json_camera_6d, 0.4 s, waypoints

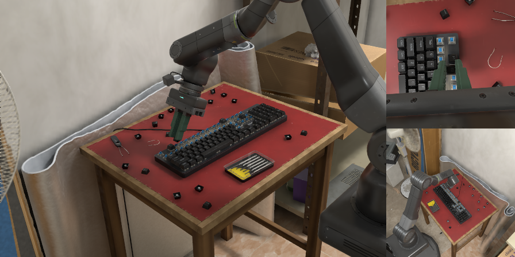R -48 17 1288, -31 94 15, -69 -33 65, 15. Base. Camera 710, -5 -87 -49
{"arm": {"position": [-0.048, 0.017, 1.288], "rotation": [-0.656, -0.097, -0.748, -0.689, -0.327, 0.647], "gripper": 0.015}, "base": [0.000, 0.000, 0.000]}

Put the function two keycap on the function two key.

{"arm": {"position": [-0.052, 0.021, 1.291], "rotation": [-0.655, -0.101, -0.749, -0.687, -0.333, 0.646], "gripper": 0.013}, "base": [0.000, 0.000, 0.000]}
